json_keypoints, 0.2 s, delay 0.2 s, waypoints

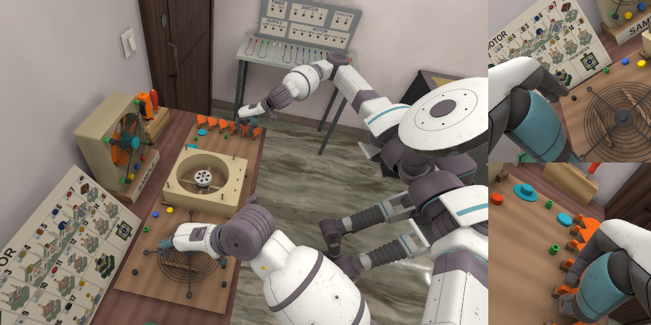R 605 -469 868, 5 -3 -100, 91 -42 6, 7, tips 22 39 153, 23 78 155, 8 54 93. L 863 164 1018, 0 0 -100, -94 34 0, 119, tips 22 14 152, 30 -130 154, 6 -130 154. Base. Camera 860 443 1697, -20 -64 -74, -98 17 11
{"right": {"points": [598.8, -465.2, 987.5, 592.9, -463.1, 866.9, 617.4, -474.4, 868.5], "thumb": [21.6, 38.7, 153.2], "index": [23.4, 78.1, 154.6], "middle": [8.5, 54.3, 92.7]}, "left": {"points": [862.4, 163.9, 1137.5, 797.7, 188.1, 1017.3, 928.2, 140.2, 1017.7], "thumb": [21.5, 13.6, 151.9], "index": [29.9, -129.7, 153.6], "middle": [5.8, -130.2, 154.5]}, "base": [0.0, 0.0, 0.000]}

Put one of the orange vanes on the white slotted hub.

{"right": {"points": [599.6, -464.8, 988.4, 596.7, -464.1, 868.0, 615.2, -472.6, 869.2], "thumb": [21.8, 46.3, 153.2], "index": [24.1, 71.3, 154.7], "middle": [8.4, 54.3, 92.2]}, "left": {"points": [862.4, 164.7, 1137.0, 797.7, 188.9, 1016.8, 928.2, 141.1, 1017.3]}, "base": [-0.6, 0.0, 0.000]}
